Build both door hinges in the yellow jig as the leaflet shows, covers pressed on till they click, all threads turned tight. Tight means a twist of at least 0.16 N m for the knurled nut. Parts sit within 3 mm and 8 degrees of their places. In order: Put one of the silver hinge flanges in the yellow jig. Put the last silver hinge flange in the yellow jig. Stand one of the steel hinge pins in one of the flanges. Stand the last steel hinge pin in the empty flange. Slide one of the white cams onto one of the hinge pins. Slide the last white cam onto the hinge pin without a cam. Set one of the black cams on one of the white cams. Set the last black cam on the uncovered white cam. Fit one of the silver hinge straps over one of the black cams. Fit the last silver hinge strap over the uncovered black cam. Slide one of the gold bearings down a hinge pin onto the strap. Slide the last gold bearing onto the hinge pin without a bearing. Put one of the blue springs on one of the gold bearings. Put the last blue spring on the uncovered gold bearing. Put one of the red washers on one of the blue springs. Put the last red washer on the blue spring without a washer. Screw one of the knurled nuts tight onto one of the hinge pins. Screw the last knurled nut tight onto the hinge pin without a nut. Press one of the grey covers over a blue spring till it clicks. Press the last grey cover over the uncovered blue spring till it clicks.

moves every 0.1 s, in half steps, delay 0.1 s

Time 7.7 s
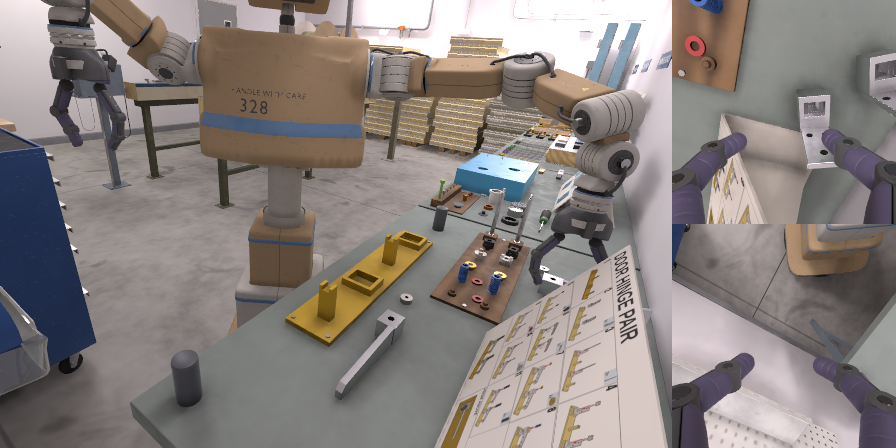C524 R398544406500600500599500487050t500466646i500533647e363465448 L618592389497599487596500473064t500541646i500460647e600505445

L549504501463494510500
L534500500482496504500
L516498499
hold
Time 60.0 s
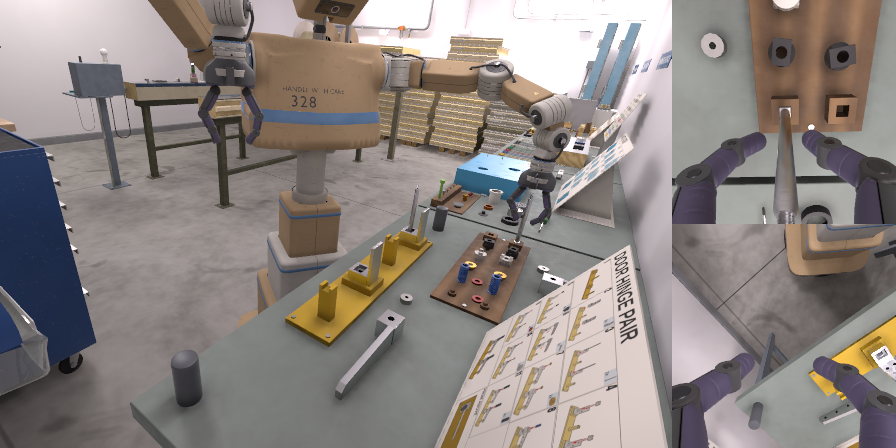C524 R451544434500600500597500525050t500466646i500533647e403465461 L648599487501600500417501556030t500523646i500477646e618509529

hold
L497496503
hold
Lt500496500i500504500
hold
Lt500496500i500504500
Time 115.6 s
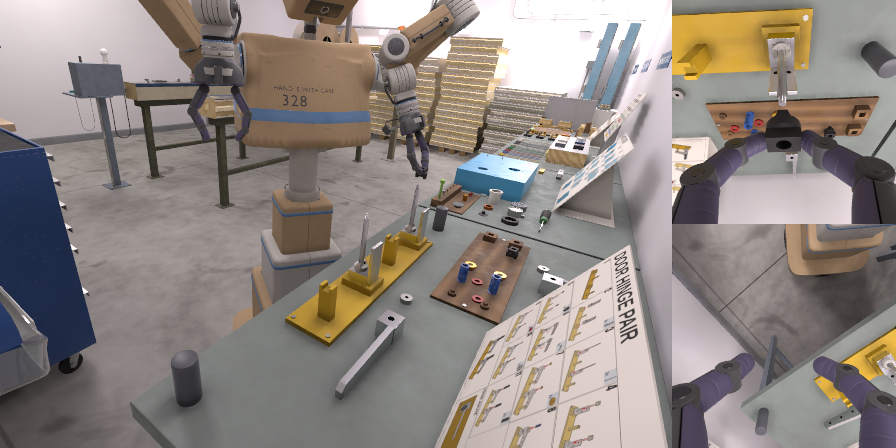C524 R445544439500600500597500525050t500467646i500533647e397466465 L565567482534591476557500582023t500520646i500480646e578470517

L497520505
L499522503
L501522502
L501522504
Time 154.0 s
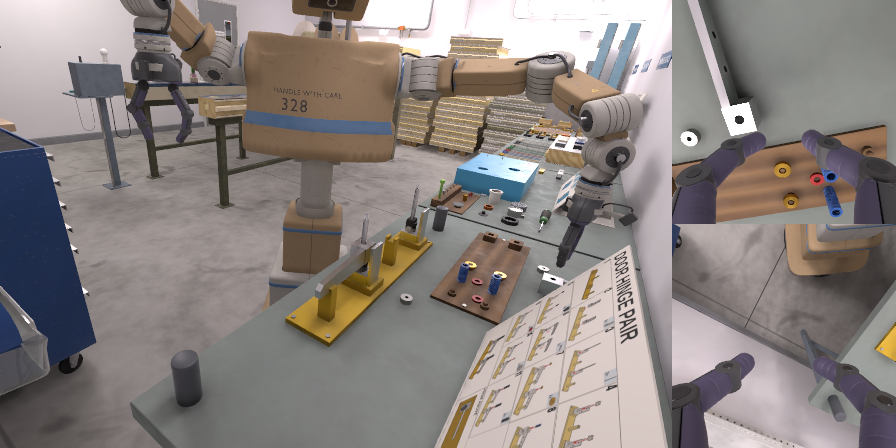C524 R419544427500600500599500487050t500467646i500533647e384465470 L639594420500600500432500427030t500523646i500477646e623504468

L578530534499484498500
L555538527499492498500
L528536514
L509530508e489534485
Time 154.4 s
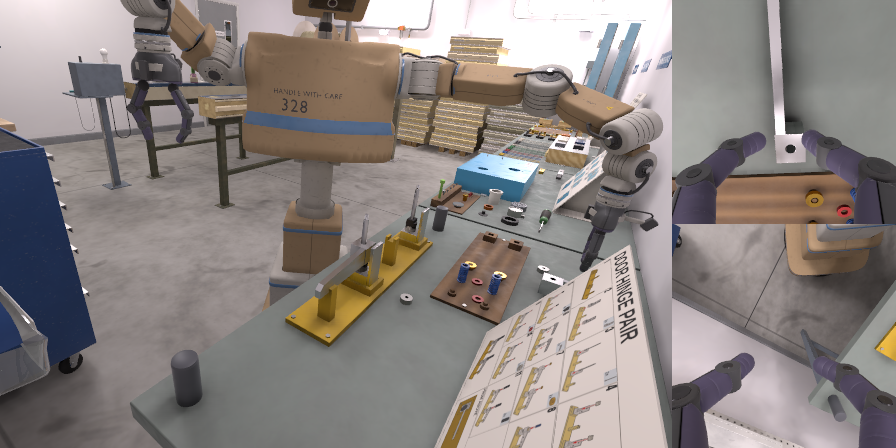C524 R419544427500600500599500487050t500467646i500533647e384465470 L657602428500600500443500418030t500523646i500477646e623513467

L501514504e490522488
hold
L496496501
hold
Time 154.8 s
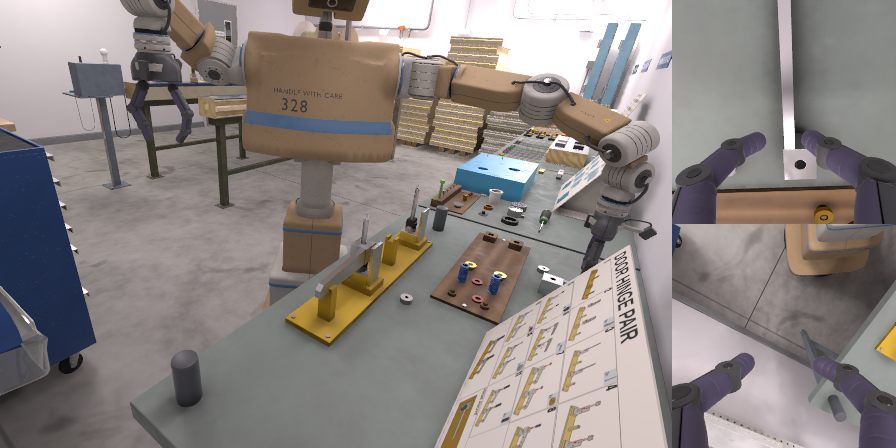C524 R419544427500600500599500487050t500467646i500533647e384465470 L658605428500600500443500418030t500523646i500477646e622516466

hold
hold
L495496504
L493496504
L493496504
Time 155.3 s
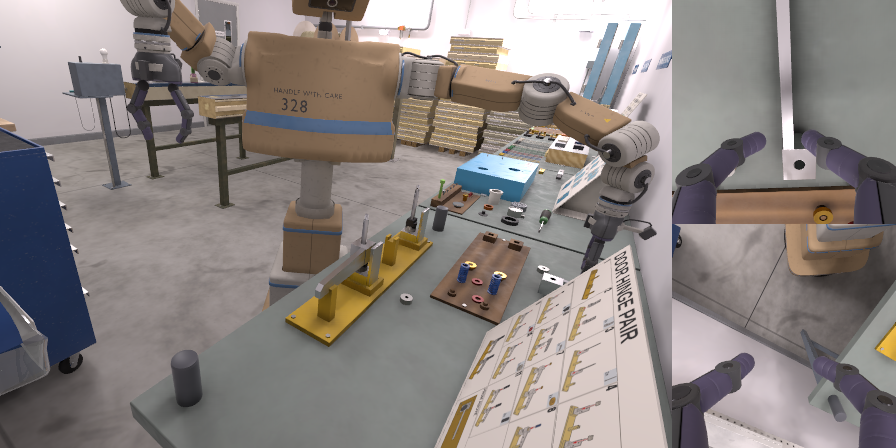C524 R419544427500600500599500487050t500467646i500533647e384465470 L658605428500600500443500418030t500523646i500477646e622516466

L495494504500498500500
hold
hold
L495506504
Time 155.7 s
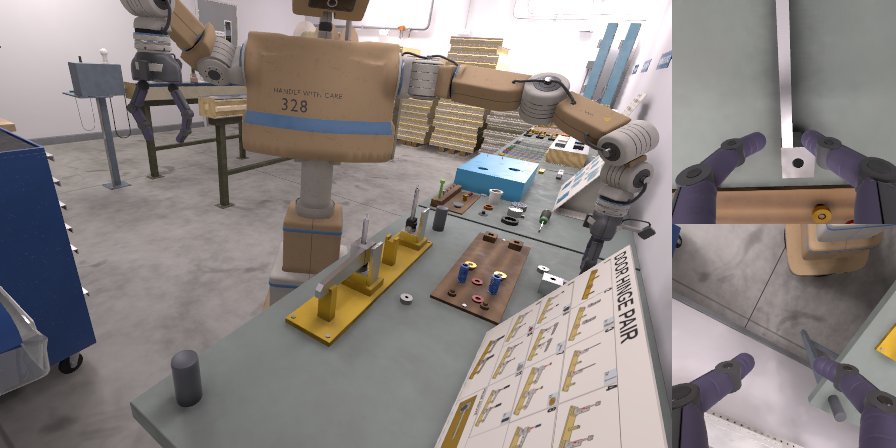C524 R419544427500600500599500487050t500467646i500533647e384465470 L657605428500600500444500417030t500523646i500477646e623515467

L494518502
L494526502
L494528502
L494528502
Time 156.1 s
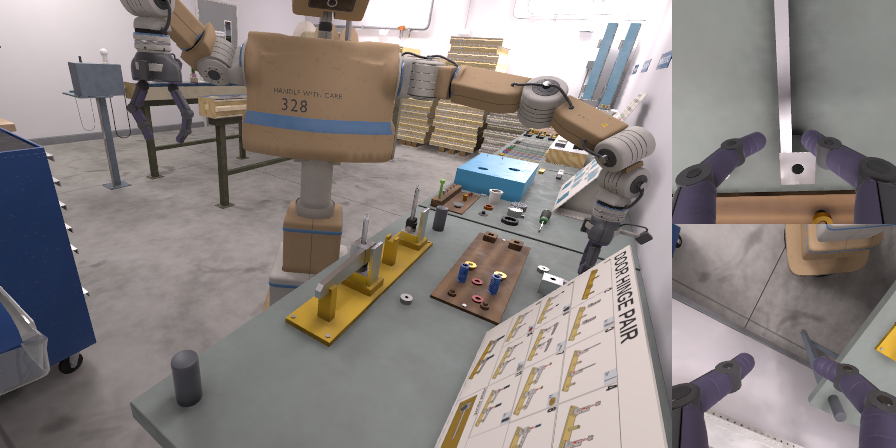C524 R419544427500600500599500487050t500467646i500533647e384465470 L657609428500600500444500417030t500523646i500477646e622518466

L496528501
L497524503
L497518503
L497512503
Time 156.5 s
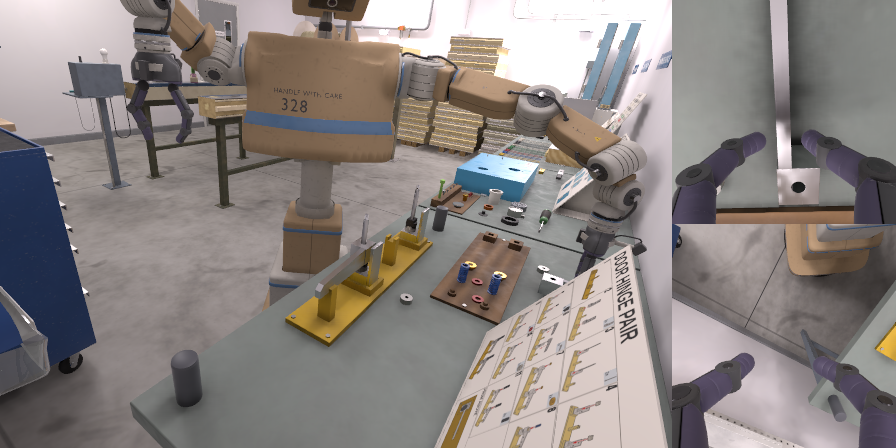C524 R419544427500600500599500487050t500467646i500533647e384465470 L657615427500600500444500417030t500523646i500477646e620522464

L499506503500500500500
L497502503
hold
hold
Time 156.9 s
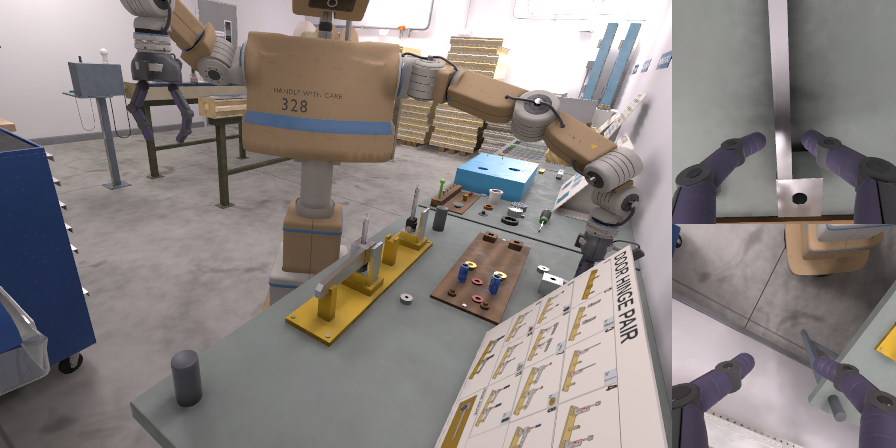C524 R419544427500600500599500487050t500467646i500533647e384465470 L657618427500600500443500417030t500523646i500477646e619525463

hold
hold
Lt500496500i500505500
hold
Lt500496500
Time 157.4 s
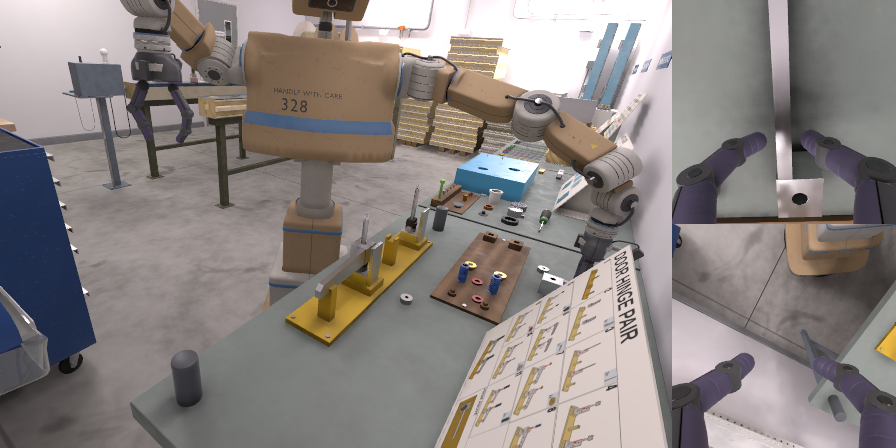C524 R419544427500600500599500487050t500467646i500533647e384465470 L657618427500600500444500417026t500521646i500479646e619525463

Lt500496500i500505500
Lt500496500i500505500
Lt500496500
Lt500496500i500505500
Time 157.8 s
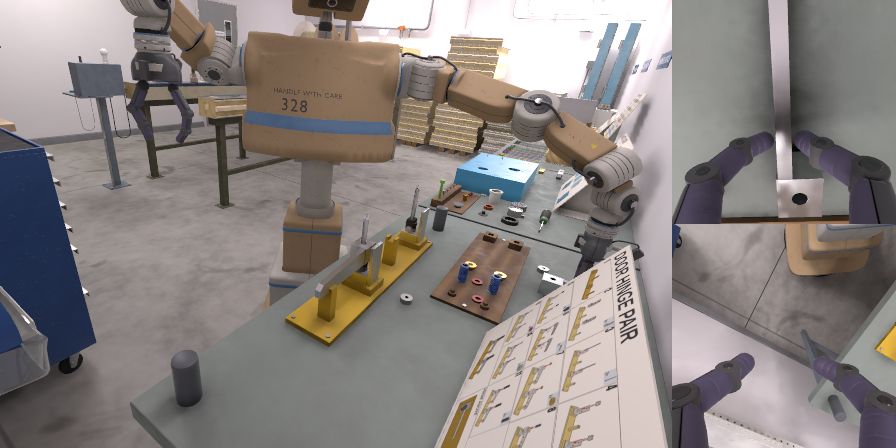C524 R419544427500600500599500487050t500467646i500533647e384465470 L657618427500600500444500417016t500516646i500484646e619525463

Lt500496500i500505500
Lt500496500i500505500
Lt500501500i500501500
Lt500492496i500513494
Lt500484492i500525486
L497494503t500478488i500533480
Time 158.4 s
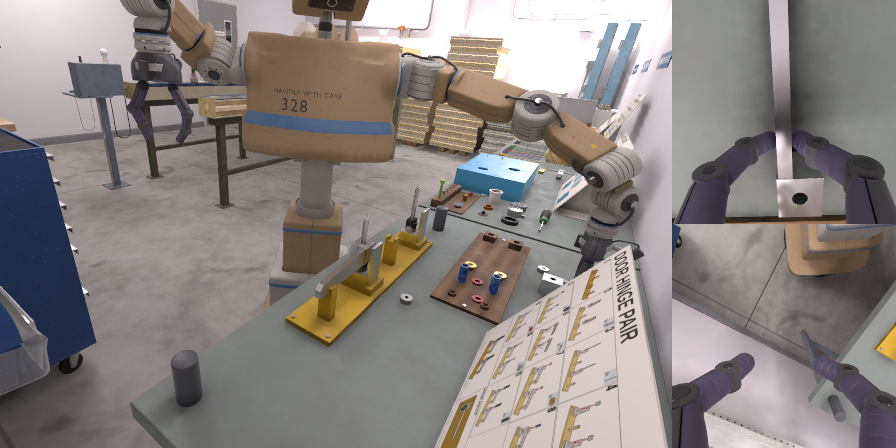C524 R419544427500600500599500487050t500467646i500533647e384465470 L657618428500600500444500417008t500513645i500489646e619525463

L497480503i500531481
L497466503t500479489
L495450504i500530482
L489438506500502500500
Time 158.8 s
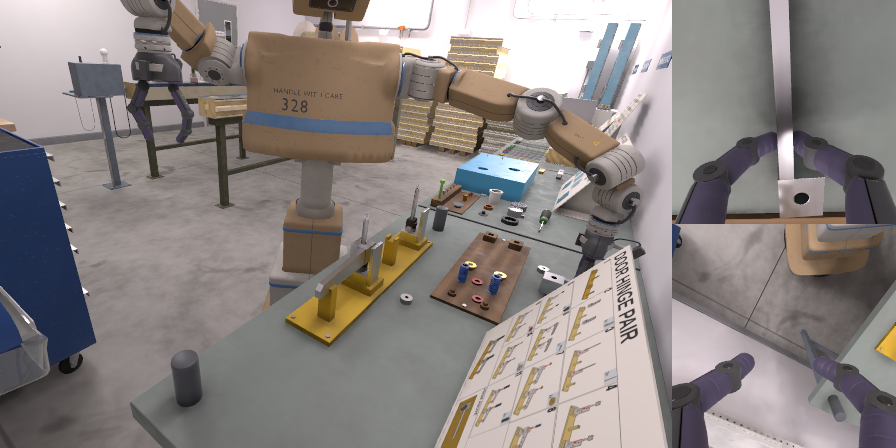C524 R419544427500600500599500487050t500467646i500533647e384465470 L657615427500600500443500418006t500512645i500490646e621521465

L471438507500510500500
L451444509498518501500
L431444514499528503500
L412440515501538502500
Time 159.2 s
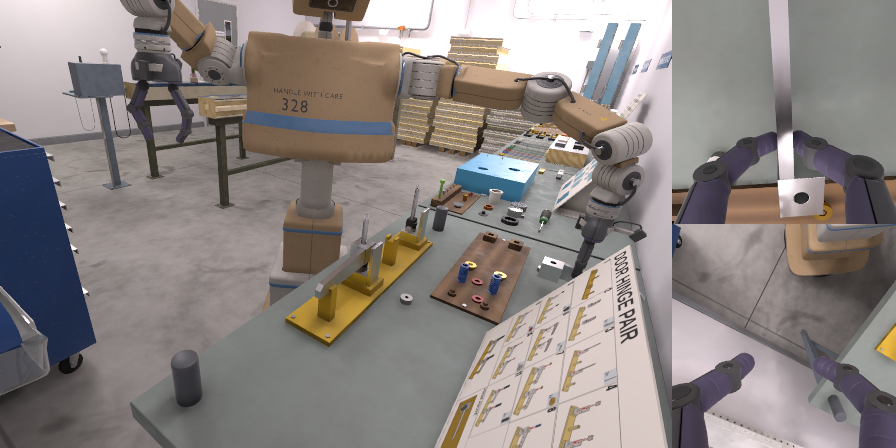C524 R419544427500600500599500487050t500467646i500533647e384465470 L652605428501600500438500422006t500512645i500490646e626513472

L400438515501548502500
L396440516501556502500
L399442518501558502500
L400444515501558502500e499474503
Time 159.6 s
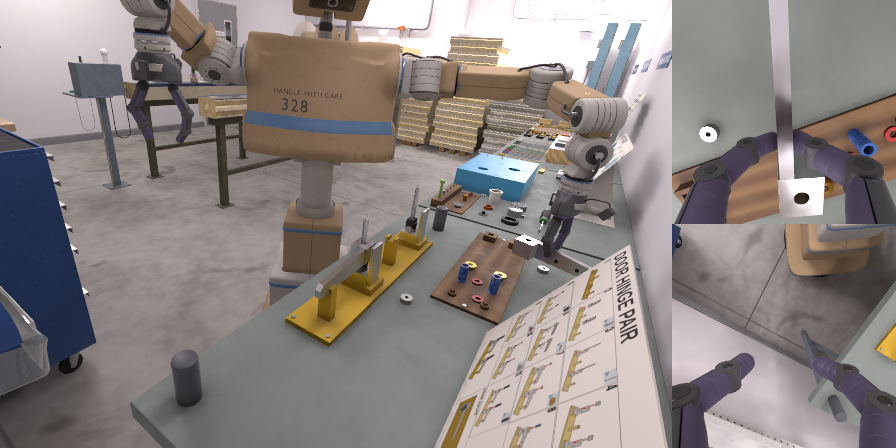C524 R419544427500600500599500487050t500467646i500533647e384465470 L630593431501600499413500450006t500512645i500490646e631507483

L402448516501558502500e493468492
L404448516503560501500e491466484
L406448515503558503500e484460476
L404448514503558503500e481452473
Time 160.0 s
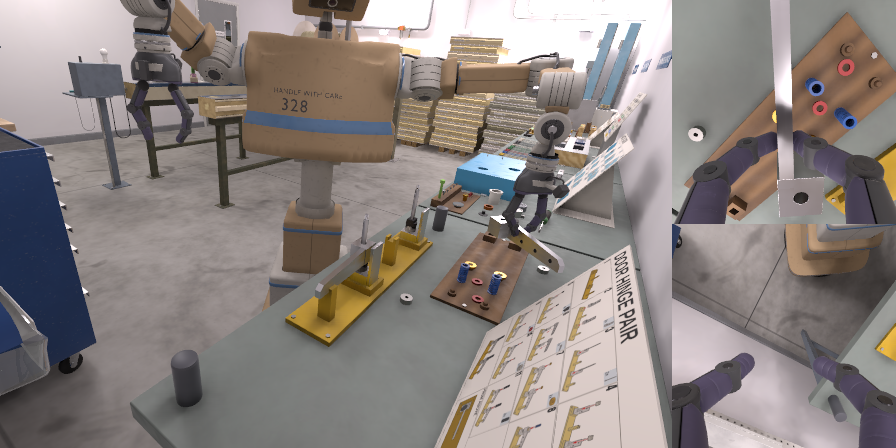C524 R419544427500600500599500487050t500467646i500533647e384465470 L611583434501600499400501491006t500512645i500490646e630501481

L400446515501558502500e473444469
L396444516501558502500e465442463
L394442517503554501500e459442458
L396444516503550503500e447434458
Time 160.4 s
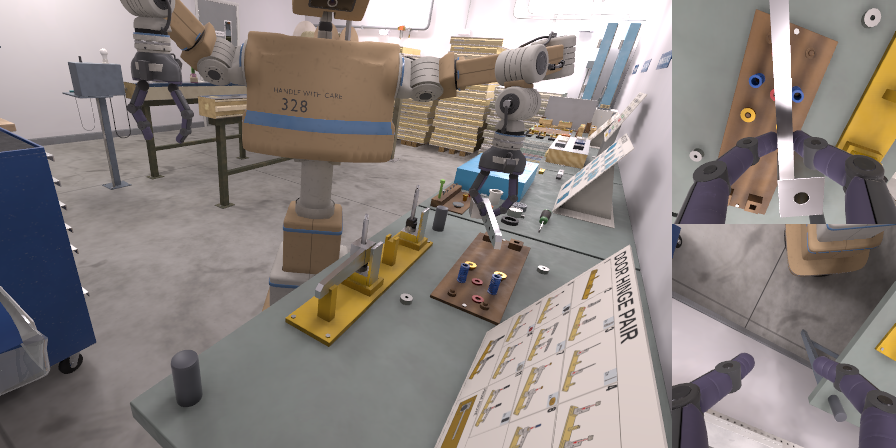C524 R419544427500600500599500487050t500467646i500533647e384465470 L593575437501600498404501527006t500512645i500490646e626492476

L408450515503538503500e449438466
L423456514503528501500e455452470
L441466512503518501500e466470477
L457476510e474478485
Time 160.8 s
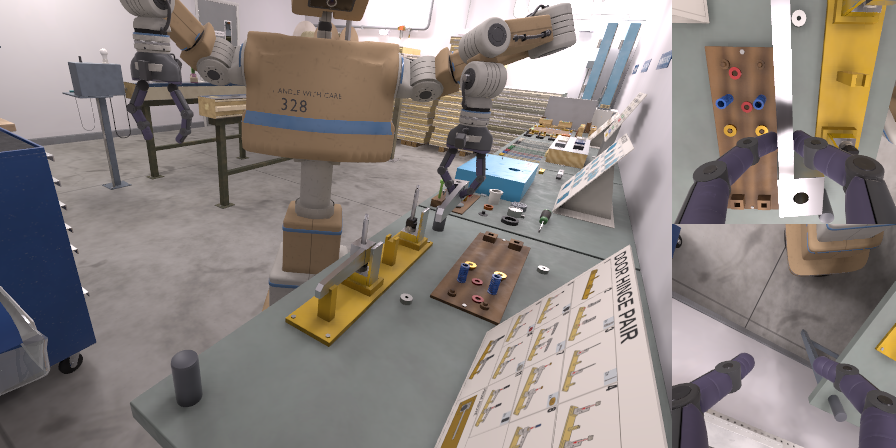C524 R419544427500600500599500487050t500467646i500533647e385465470 L575565439501600499416501554006t500512645i500490646e616480469

L477484505e485488492
L490488503501500502500e494496495
Le499500498
L499494503
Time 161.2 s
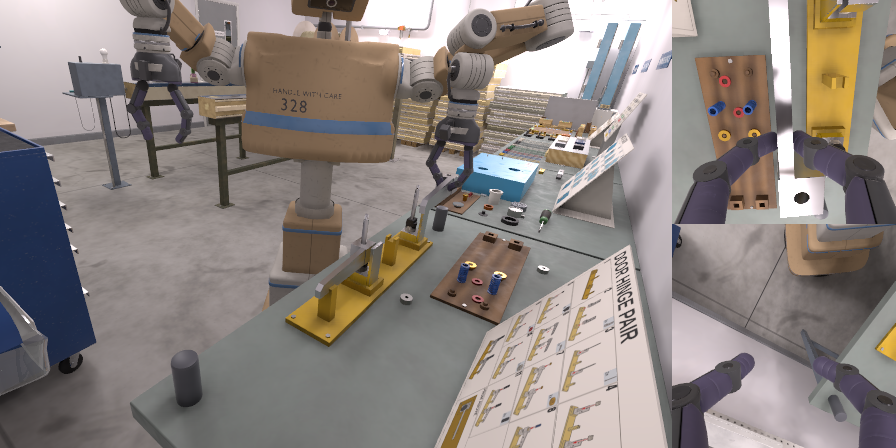C524 R419544427500600500599500487050t500467646i500533647e385465470 L569563440500600499418501557006t500512645i500490646e613477467

hold
hold
L499494503
L501494502
